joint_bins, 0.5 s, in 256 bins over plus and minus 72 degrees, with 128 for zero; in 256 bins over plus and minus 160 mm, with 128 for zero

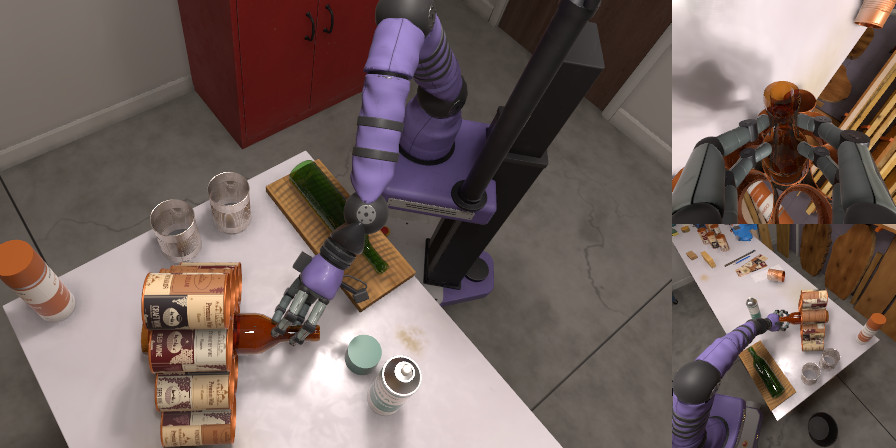R joints -43 31 37 107 70 -25 -101, 309 611 118, 40 69 -60, -13 70 71, 27, tips 19 -22 145, 18 21 145, -18 24 146, -18 -23 146. Torso joints 505. Camera 265 918 1000, -1 -52 -85, -98 -14 10

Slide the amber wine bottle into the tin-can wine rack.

130 131 124 122 131 134 121 66 128 126 130 128 133 130 128 133 130 128 123 129 128
